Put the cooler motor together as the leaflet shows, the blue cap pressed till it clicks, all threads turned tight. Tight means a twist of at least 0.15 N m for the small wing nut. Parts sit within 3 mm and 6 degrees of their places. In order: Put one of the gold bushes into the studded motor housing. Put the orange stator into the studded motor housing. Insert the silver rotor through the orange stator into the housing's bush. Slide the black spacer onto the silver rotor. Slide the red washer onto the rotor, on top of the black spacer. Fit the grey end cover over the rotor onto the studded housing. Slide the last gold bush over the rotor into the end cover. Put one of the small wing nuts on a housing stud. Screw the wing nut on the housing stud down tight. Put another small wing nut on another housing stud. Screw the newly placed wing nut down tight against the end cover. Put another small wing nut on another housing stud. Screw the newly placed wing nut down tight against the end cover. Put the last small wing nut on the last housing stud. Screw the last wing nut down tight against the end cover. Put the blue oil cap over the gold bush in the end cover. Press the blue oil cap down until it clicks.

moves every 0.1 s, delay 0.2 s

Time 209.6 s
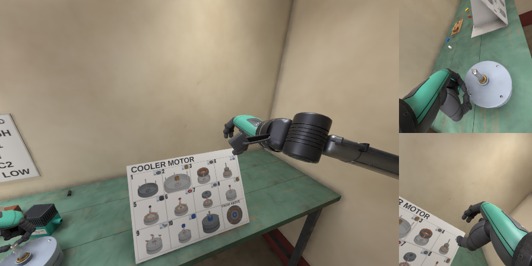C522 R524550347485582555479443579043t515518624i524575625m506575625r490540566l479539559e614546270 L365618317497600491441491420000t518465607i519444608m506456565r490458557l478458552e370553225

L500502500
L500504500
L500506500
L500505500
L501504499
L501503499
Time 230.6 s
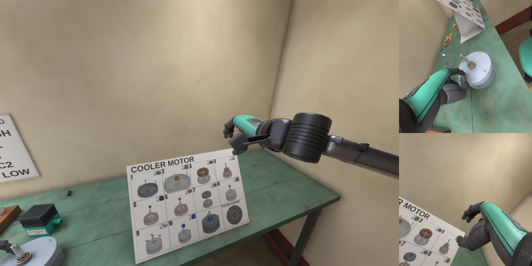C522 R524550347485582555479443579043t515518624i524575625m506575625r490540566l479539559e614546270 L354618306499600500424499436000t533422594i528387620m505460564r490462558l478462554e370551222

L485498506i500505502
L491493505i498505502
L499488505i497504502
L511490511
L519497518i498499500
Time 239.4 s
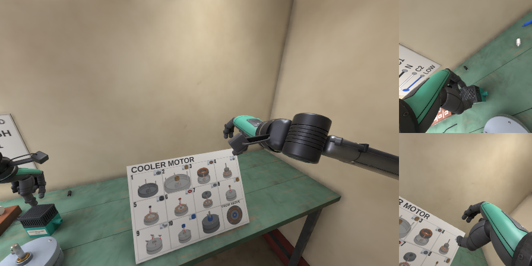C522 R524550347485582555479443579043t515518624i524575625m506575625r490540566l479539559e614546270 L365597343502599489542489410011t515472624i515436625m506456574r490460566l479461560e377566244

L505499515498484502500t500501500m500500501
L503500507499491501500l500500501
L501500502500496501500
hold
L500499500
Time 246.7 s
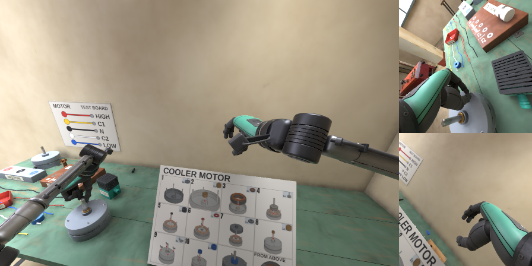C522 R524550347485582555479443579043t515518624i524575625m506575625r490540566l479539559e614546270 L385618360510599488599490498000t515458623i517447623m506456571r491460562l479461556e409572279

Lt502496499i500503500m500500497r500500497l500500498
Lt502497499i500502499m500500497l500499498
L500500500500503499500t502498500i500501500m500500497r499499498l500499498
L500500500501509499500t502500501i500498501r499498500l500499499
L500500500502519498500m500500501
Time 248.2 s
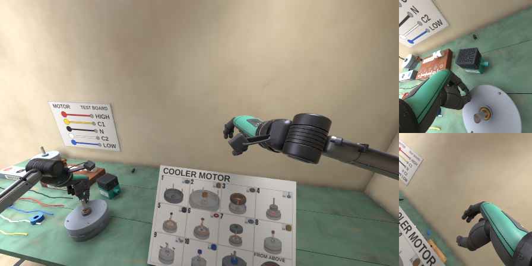C522 R524550347485582555479443579043t515518624i524575625m506575625r490540566l479539559e614546270 L385618360509599487520485403000t518459623i516443626m507456572r490460563l479460557e389576259

L498502500504541494500
L498502500504534495500i500501499
L498502500503524497500
L498502499501514498500t494504500i500501499
L498502499500506499500
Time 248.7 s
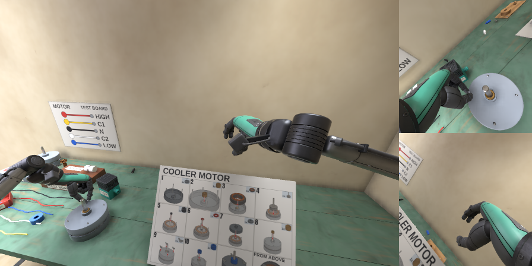C522 R524550347485582555479443579043t515518624i524575625m506575625r490540566l479539559e614546270 L385617361510599488451494413000t521459624i516442626m507456573r490460565l478460558e393572267

hold
Li500501500
Lt494502501i501503500
L498502500499496501500i501503499m500500499r500500499l501500499
L498502500498489502500
L498502499498483502500i500502499
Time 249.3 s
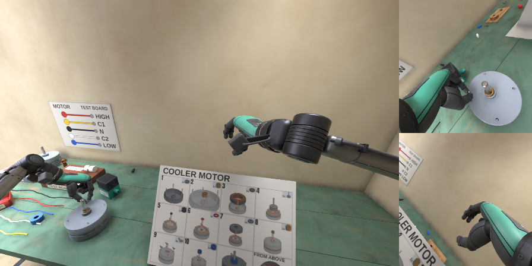C522 R524550347485582555479443579043t515518624i524575625m506575625r490540566l479539559e614546270 L385617361510599488444496417000t521459623i516442626m507456573r490460565l478460558e396569271

L498502499498481502500t494500501i500503500
L498502499498482502500i500502500
L499502499498484502500
L499502499498488501500t496503500i500500499r500500501l500500501e494501491
Lt496506500i499497500m500500501
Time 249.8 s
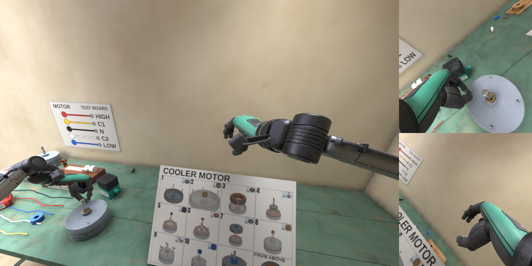C522 R524550347485582555479443579043t515518624i524575625m506575625r490540566l479539559e614546270 L385617361509599488468491406000t520459624i516444625m507456572r490460564l479460557e392574264

L498502500500498500500t497510500i499493500m499500502r500500502l500500502
Lt497511501i499492501
Lt496512501
Lt496511501
Lt497507501i500499500
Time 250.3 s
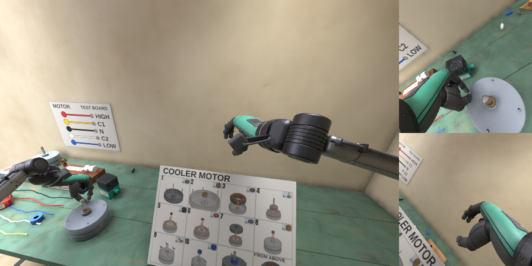C522 R524550347485582555479443579043t515518624i524575625m506575625r490540566l479539559e614546270 L385617361510599488478491403000t518463623i515439625m506456574r490460566l479460559e390574262

Lt499501501
L501498500t501498500
L500494501
L498489502t501498500
L496485502t500499500
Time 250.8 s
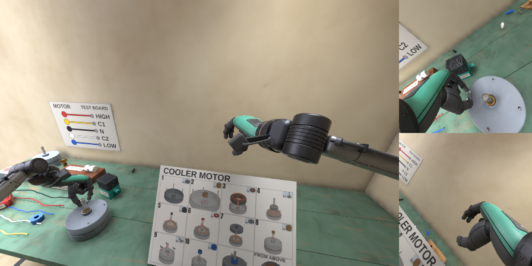C522 R524550347485582555479443579043t515518624i524575625m506575625r490540566l479539559e614546270 L385618360510599488478490403012t514473625i516437626m506456574r490460566l479460559e390575262

L494483503
L494484502
L496489502
hold
hold
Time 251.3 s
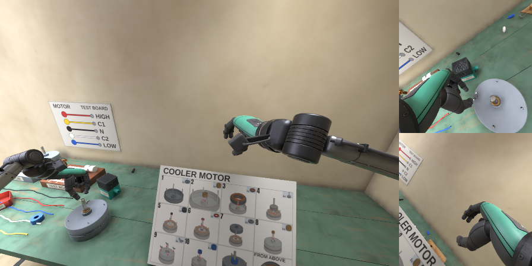C522 R524550347485582555479443579043t515518624i524575625m506575625r490540566l479539559e614546270 L383610362510599488478490403010t515471625i516437626m506456574r490460566l479460559e390571264

hold
L500494500
L501487499
L504480498500499500500
L509476495499497500500
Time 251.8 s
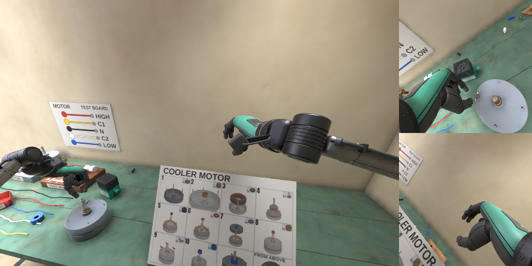C522 R524550347485582555479443579043t515518624i524575625m506575625r490540566l479539559e614546270 L382608362510599488478490403009t515471625i516437626m506456574r490460566l479460559e390570264

L519478488499495501500
L529485482499493501500
L535491479499491501500
L536494479499491500500
L528497484499493500500
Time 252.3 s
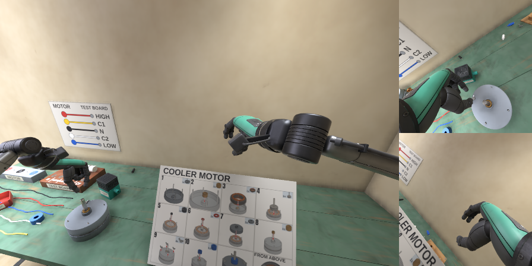C522 R524550347485582555479443579043t515518624i524575625m506575625r490540566l479539559e614546270 L390598357509599487486489402009t515471625i516437626m506456574r490460566l479460559e386570259

L518498490499495500500
L508499495
hold
hold
L500500500
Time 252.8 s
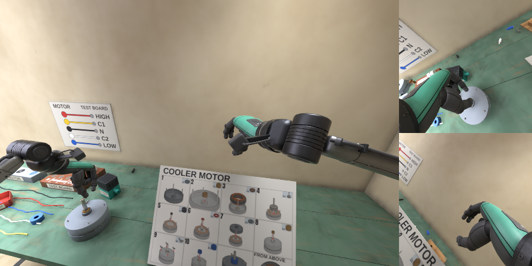C522 R524550347485582555479443579043t515518624i524575625m506575625r490540566l479539559e614546270 L403596350510599488497488401009t515471625i516437626m506456574r490460566l479460559e383572252

B501501500
B504506500
B511517500
B520529499
B527539499
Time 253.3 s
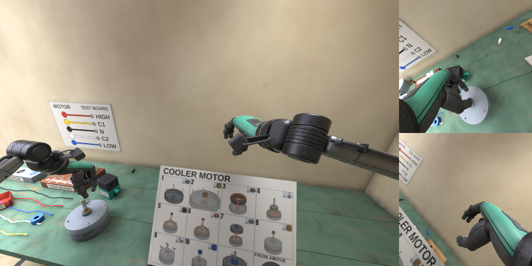C522 R524550348485582555479442579043t515518624i524575625m506575625r490540566l479539559e614546270 L402596350510599488497488401009t515471625i516437626m506456574r490460566l479460559e382572253

B531546500
B533549500
B533548499
B530543499
B524536499
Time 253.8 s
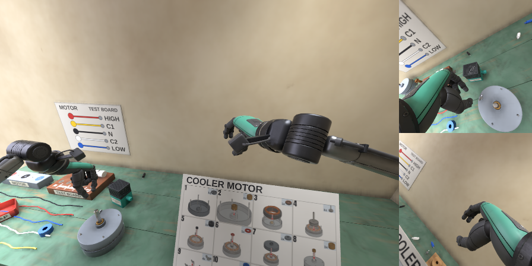C522 R524550347485582555479443579043t515518624i524575625m506575625r490540566l479539559e615546269 L403597349510599487497488401009t515471625i516437626m506456574r490460566l479460559e384572252

B518526500
B510514500
hold
hold
hold
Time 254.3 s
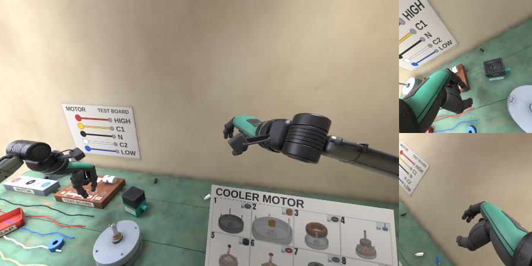C522 R524550347485582555479443579043t515518624i524575625m506575625r490540566l479539559e616546269 L403597349511599487497487401009t515471625i516437626m506456574r490460566l479460559e385572251

hold
hold
hold
hold
hold
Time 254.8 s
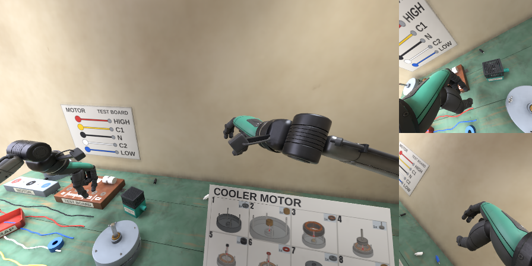C522 R524550347485582555479443579043t515518624i524575625m506575625r490540566l479539559e614546270 L403597350510599487497488401009t515471625i516437626m506456574r490460566l479460559e383572252

hold
hold
L504501497
L511501493500499500500
L522502487500498500500
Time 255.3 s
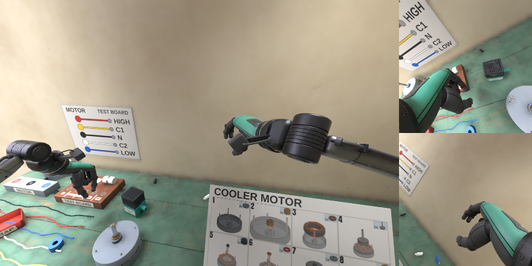C522 R524550347485582555479443579043t515518624i524575625m506575625r490540566l479539559e614546270 L403596350510599487497488401009t515471625i516437626m506456574r490460566l479460559e383572252

L531502482500497500500
L535503479500497500500
L533503480500497500500
L525503485
L516501491499499500500
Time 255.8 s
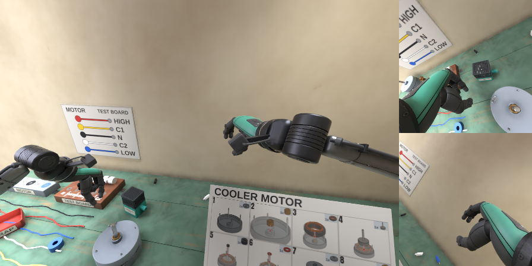C522 R524550347485582555479443579043t515518624i524575625m506575625r490540566l479539559e614546270 L415598342510599488501488401009t515471625i516437626m506456574r490460566l479460559e381574248

L507501495
L502500499
L500500500500500500500
hold
hold
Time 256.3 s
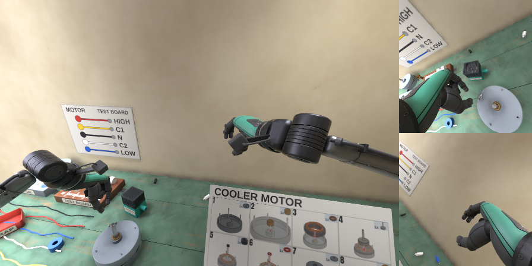C522 R524550347485582555479443579043t515518624i524575625m506575625r490540566l479539559e614546270 L423599337510599488503487401009t515471625i516437626m506456574r490460566l479460559e381575247

L500504500
L500509500
L500517500
L500521499
L500519499
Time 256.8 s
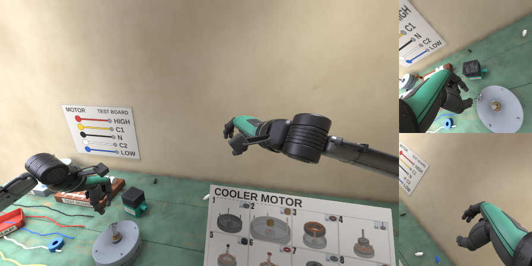C522 R524550347485582555479443579043t515518624i524575625m506575625r490540566l479539559e614546270 L423602338510599488503488401009t515471625i516437626m506456574r490460566l479460559e382576246

L500513500
L500507500
hold
hold
hold
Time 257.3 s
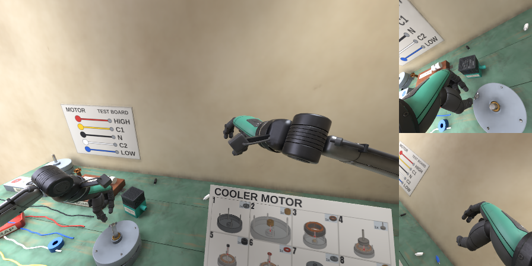C522 R524550347485582555479443579043t515518624i524575625m506575625r490540566l479539559e614546270 L423609337510599488503487401009t515471625i516437626m506456574r490460566l479460559e382578244

hold
hold
L499499500
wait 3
L502503500
L504507499
L505512499
L506515499
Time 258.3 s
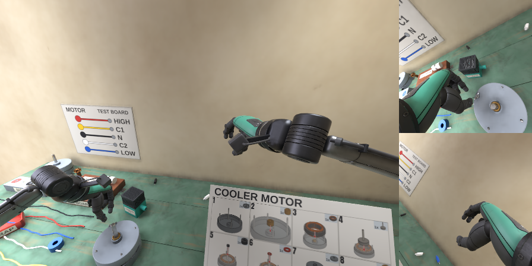C522 R524550347485582555479443579043t515518624i524575625m506575625r490540566l479539559e614546270 L423609337510599488503488401009t515471625i516437626m506456574r490460566l479460559e382578244

L505515498
L503512499
L502508499
L501505499
hold
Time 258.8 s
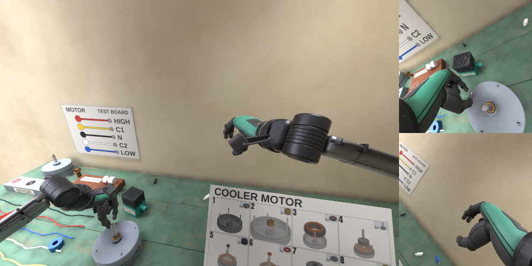C522 R524550347485582555479443579043t515518624i524575625m506575625r490540566l479539559e614546270 L425617337510599488503488401009t515471625i516437626m506456574r490460566l479460559e383580243

hold
hold
L500500500t500495500i500505500
hold
Lt500495500
Lt500495498i501506498
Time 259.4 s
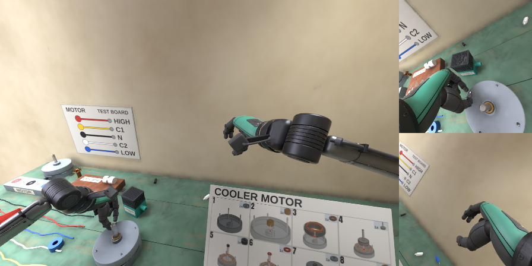C522 R524550347485582555479443579043t515518624i524575625m506575625r490540566l479539559e614546270 L425618337510599488503488401006t515468625i516439626m506456574r490460566l479460559e383581243

Lt501490497i502510497m500500497r500500497l500500498
Lt500498500i500499500m500500501r500500501l500501500
Lt499501500i499497501r500500501
Lt499497499i500501500m500500501r500500501
Lt500493498i501506498m500500497r500500497l501500498
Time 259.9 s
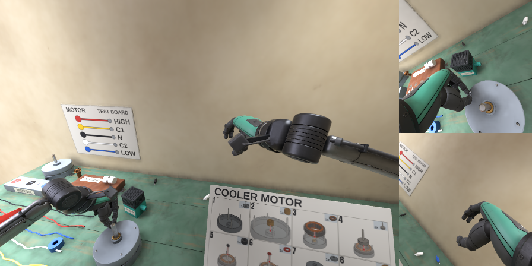C522 R524550347485582555479443579043t515518624i524575625m506575625r490540566l479539559e614546270 L425618337510599488503488401000t516465624i516444625m506456573r490460565l479461559e383581243

L500500500501507499500t499499500i500498500m500501500r499500500l500499500
L500500500502520497500i499496501r500500501l500500501
L499500500502522497500i499495502m500500502
L499500501502513498500i499498501
L499500501t498499500
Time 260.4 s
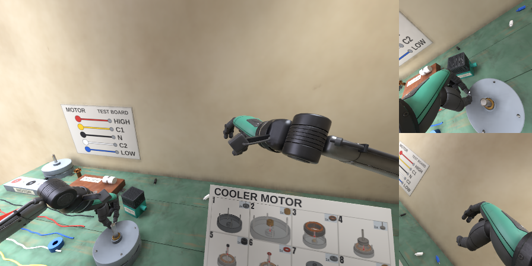C522 R524550347485582555479443579043t515518624i524575625m506575625r490540566l479539559e614546270 L426618337510599488485489402000t516465624i516443625m506457574r490460566l479461559e382580242

L499500500t497498500
Li500501500
L499501500500507499500t496497500
L499501500502520498500
L499500501502522497500t496497499
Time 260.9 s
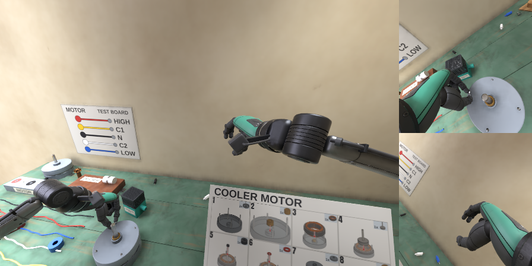C522 R524550347485582555479443579043t515518624i524575625m506575625r490540566l479539559e614546270 L426618337511599488477491403002t516465625i516442626m506456575r490460566l479461560e382579242

L499500501501512498500
L498501501501504500500t495497498i500501499
hold
L499500501500500500500t494496498
Lt493496498
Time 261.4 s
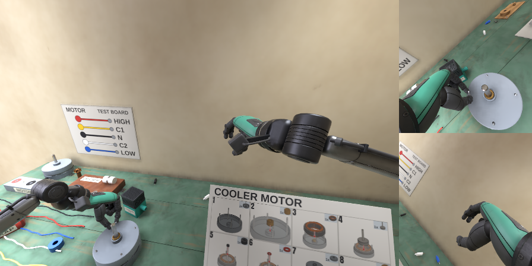C522 R524550347485582555479443579043t515518624i524575625m506575625r490540566l479539559e614546270 L426618337510599488455494411002t517465625i516442626m506456575r490460566l479461560e382579243

L498500501501510499500
L498500501503523497500
L499500502502521497500t493496499
L499500502501510499500i500502500
Lt492496499
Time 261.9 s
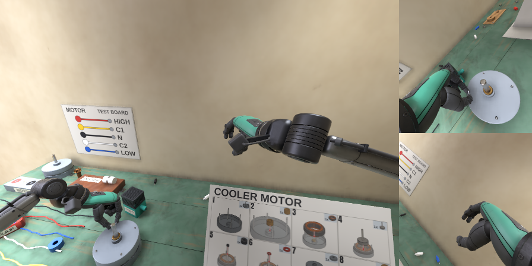C522 R524550348485582555479443579043t515518624i524575625m506575625r490540566l479539559e614546270 L426618337510599488438497422001t517465624i516441626m506456575r490460566l479461560e383580244

hold
Lt492496498i501503499
Lt492496498
hold
hold
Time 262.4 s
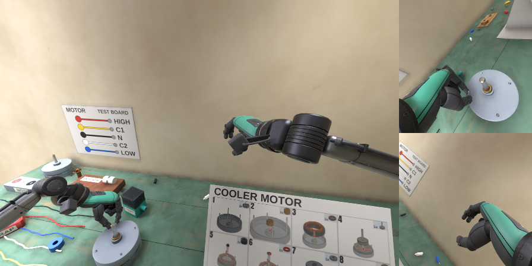C522 R524550348485582555479443579043t515518624i524575625m506575625r490540566l479539559e614546270 L426618337510599488434497425001t516465625i516442626m506456575r490460566l479461560e383580245

L498500502502514498500i500502499
L498500502503526496500t492495498
L499500502502519497500
L499500503501507499500i500503499
hold
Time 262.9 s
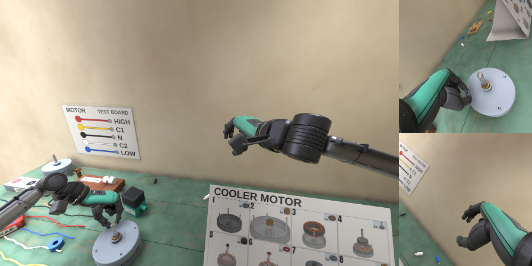C522 R524550348485582555479443579043t515518624i524575625m506575625r490540566l479539559e614546270 L426618337511599488419502441001t516464625i516441626m506456575r490460566l479461560e385581248

hold
L499500502501514499500i500504499
L499500502503526497500
L499500503502520497500t490496498
hold
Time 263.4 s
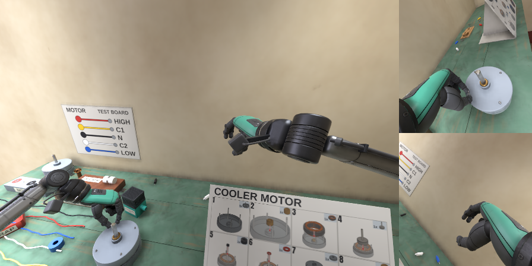C522 R524550348485582555479442579043t515518624i524575625m506575625r490540566l479539559e614546270 L426618337510599488411503454001t517464625i515440626m506456575r490460566l479461560e387582251

Lt488495497i501506498
Lt488496497
L500500501500503500500i501507498
L500500501502515498500t487496497i501508498
L500500501503525497500
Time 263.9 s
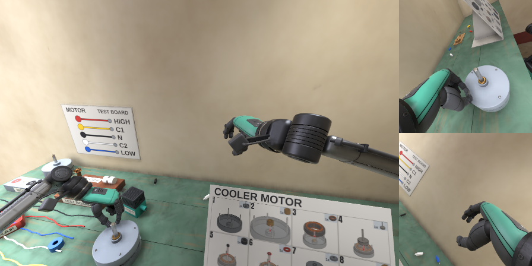C522 R524550347485582555479443579043t515518624i524575625m506575625r490540566l479539559e614546270 L426618337510599488407506465001t517464624i515440626m506456575r490460566l479461560e390582255

L500500501502519498500t487496498
Lt486496498i501509498
hold
Li502510497
Lt486496497
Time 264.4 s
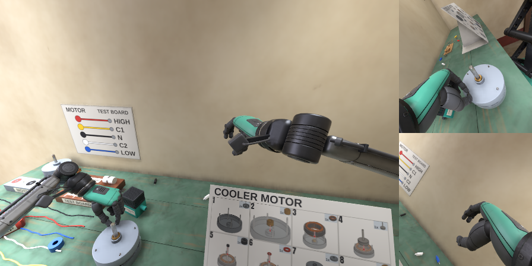C522 R524550347485582555479443579043t515518624i524575625m506575625r490540566l479539559e614546270 L426618337510599488401509489001t517464624i515440626m506456575r490460566l479461560e393581261

L499500501499499500500
L499500501499493501500t485496497i502510496
L499500501499486502500i502511496
L499500501498482502500
L499500501498482502500t486495497
